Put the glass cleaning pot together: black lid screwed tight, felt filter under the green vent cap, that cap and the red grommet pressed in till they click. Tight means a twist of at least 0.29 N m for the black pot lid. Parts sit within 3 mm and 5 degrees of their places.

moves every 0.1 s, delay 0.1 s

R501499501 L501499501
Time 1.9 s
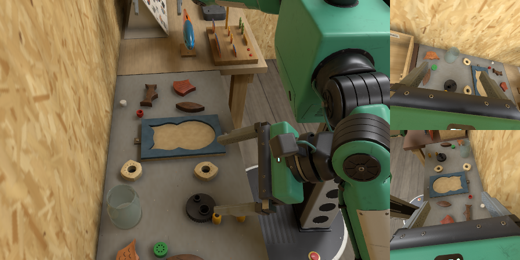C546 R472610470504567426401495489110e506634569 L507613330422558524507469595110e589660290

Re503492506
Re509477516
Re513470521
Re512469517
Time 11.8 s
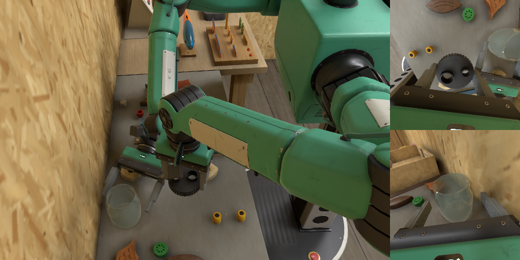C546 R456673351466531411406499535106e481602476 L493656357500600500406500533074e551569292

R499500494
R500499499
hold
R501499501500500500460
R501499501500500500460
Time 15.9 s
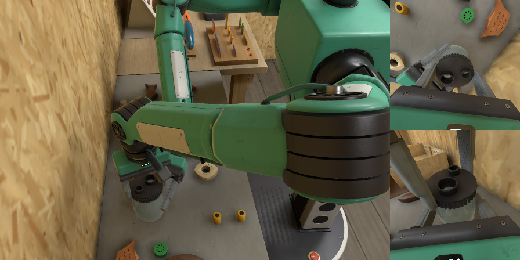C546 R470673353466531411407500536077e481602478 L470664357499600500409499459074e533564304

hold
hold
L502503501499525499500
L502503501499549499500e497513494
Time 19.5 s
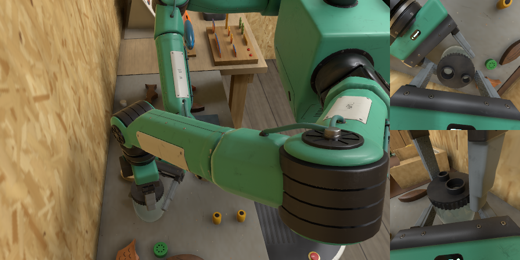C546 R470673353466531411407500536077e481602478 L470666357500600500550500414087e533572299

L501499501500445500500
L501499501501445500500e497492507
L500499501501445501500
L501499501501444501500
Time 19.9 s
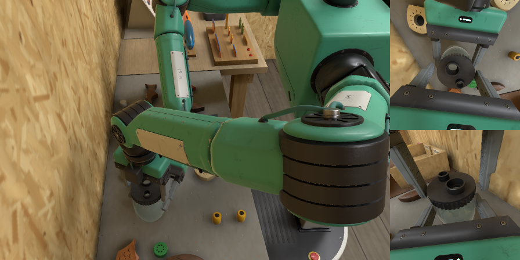C546 R470673353466531411407500536077e481602478 L470666356500600500598500479087e533567302

L501498501501444500500e497490508
L501498501501445500500
L501499501501445500500
L501499501500445500500e496491509
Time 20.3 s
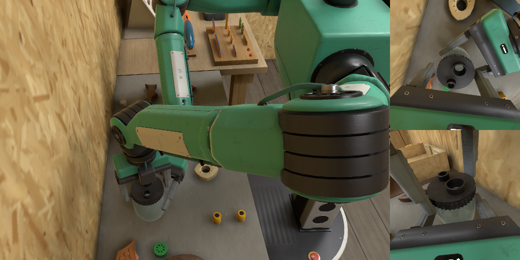C546 R470673353466531411407500536077e481602478 L470666357500600500582500558087e532562306

L501499501500444500500e498500501
L501499501500444501500
L501499500501445501500e499502499
L501498501501445501500e499502499
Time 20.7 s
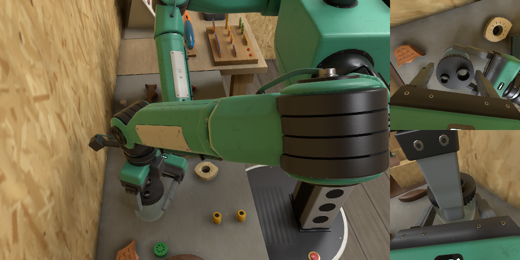C546 R470673353466531411407500536077e481602478 L470666357500600500512500599087e532560307

L501499501501444500500e498503500
L501499501500448500500e497502501
L501499501500468500500
L501499501500489500500
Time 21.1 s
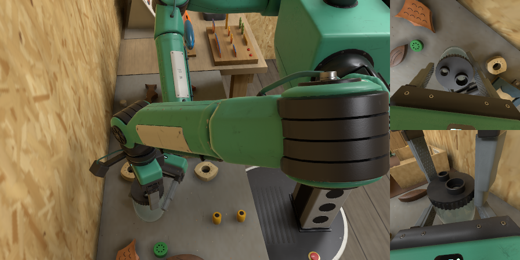C546 R470673353466531411407500536077e481602478 L470666356500600500446500584087e532561307

L501499501500498500500
hold
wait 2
L501499501500500500460
L501499501500500500460
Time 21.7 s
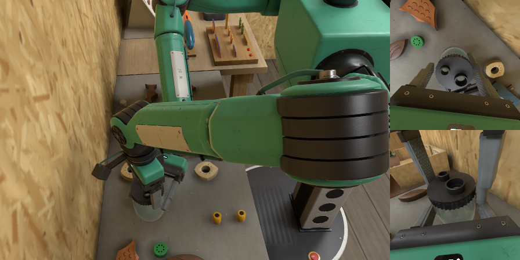C546 R470673353466531411407500536077e481602478 L470666356500600500445500583087e532561307

L501499501500500500460
L501499502500500500490
L501499502500504500490
L501499502500524500490
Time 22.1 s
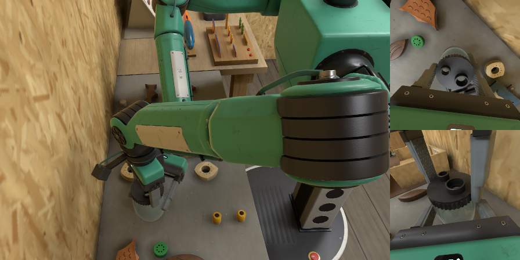C546 R470673353466531411407500536077e481602478 L470666356500600500445500584074e532561307

L501499501500546500500
L501500501499556500500
L501499501499557500500e499516490
L501500501499557500500
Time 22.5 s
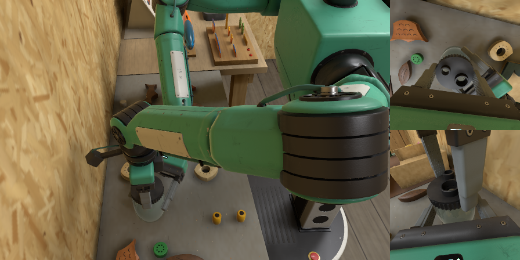C546 R470673353466531411407500536077e481602478 L470666357500600500508500600074e533566303

L501500501499557500500
L501500500499557500500
L501500500498558501500e499513494
L501500500498558501500
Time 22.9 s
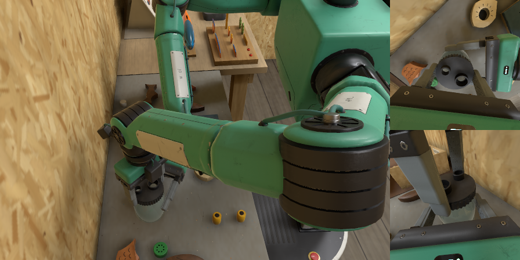C546 R470673353466531411407500536077e481602478 L470666357500600501580499559074e533571299

L501500500498557501500
L500500500498557501500e499509496
L500500500498558501500
L499500500499558501500
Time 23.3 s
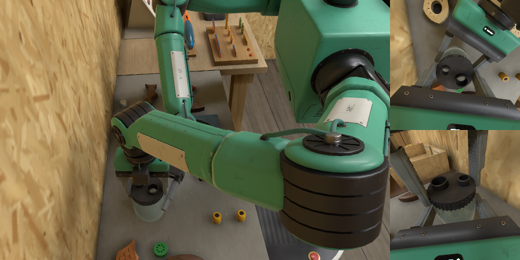C546 R470673353466531411407500536077e481602477 L471666357501600501598499478074e533575298

L499500500499557501500e498497503
L499500500499557501500
L499500501499556502500
L499500500499547502500
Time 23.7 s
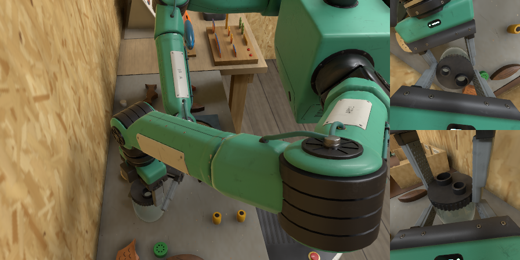C546 R470673353466531411407500536077e481602478 L471666357501600500547500412074e533575298

L500499501499537501500e498500501
L499499501500529501500e498494504
L499499501500524501500
L499499501499519501500
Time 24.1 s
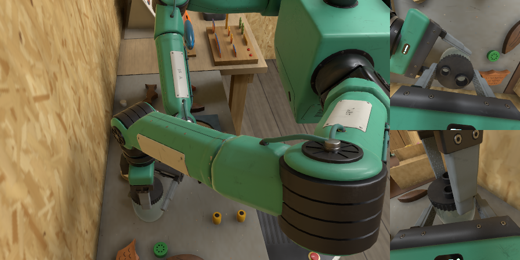C546 R470673353466531411407500536077e481602478 L471666356501600500496500400074e533574298

L500499501499515501500
L500499501500509501500
hold
hold
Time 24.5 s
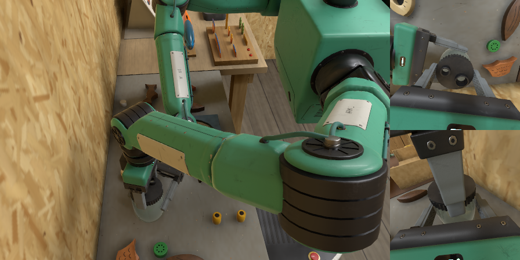C546 R470673353465531412407500537077e481602477 L471666356501600500479500402074e533574298

L500499501499506501500
L500499501500512501500
L500499501500512501500
L500499501499510501500
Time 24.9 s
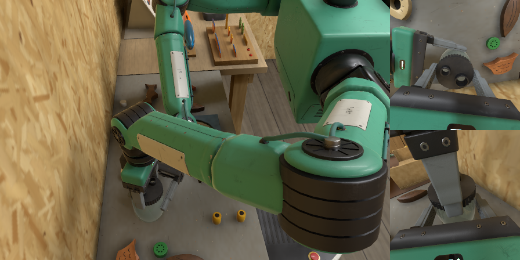C546 R470673353465531412407500537077e481602477 L471666356501600500469501405074e533575298

L500499501499507501500
hold
hold
L500499501500503501500
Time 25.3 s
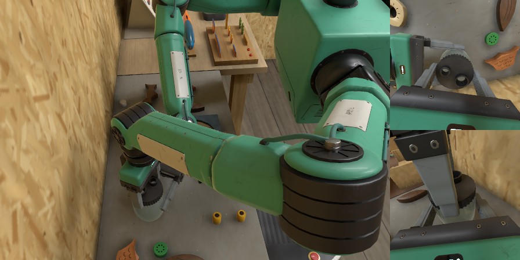C546 R470673353465531412407500537077e481602477 L471666356500600500462500407074e533575298

L500500501500505501500
L500500501499505501500
L500500501499504501500
hold
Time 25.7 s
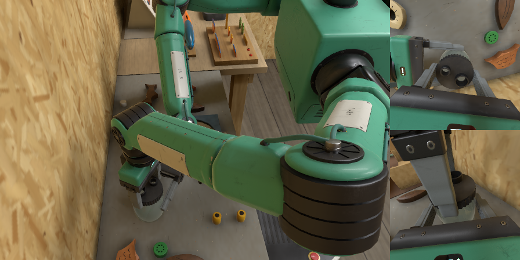C546 R470673353465531412407500537077e481602477 L471666356500600500458500409074e533575298

L500500501500502501500
hold
hold
R501499501500500500500 L501499501500500500500
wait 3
R501499501500500500523 L501499501500500500514
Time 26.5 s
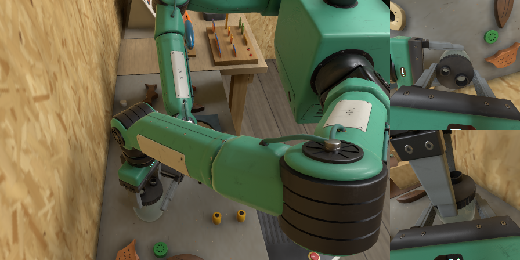C546 R470673353464531412407500538077e481602477 L471666356501600500457501410074e533575298

L501499501500500500513
hold
hold
hold
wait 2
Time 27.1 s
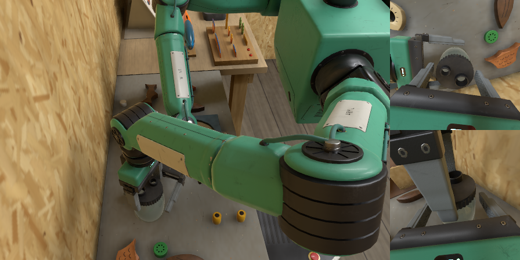C546 R470673353464531412407500537100e481602477 L471666356501600501457501410087e533575298

R504497505500498500500 L501494501499501501500
R507495512 L500487501
R511492523 L501478501500499501500
R514489532 L502472500500496501467
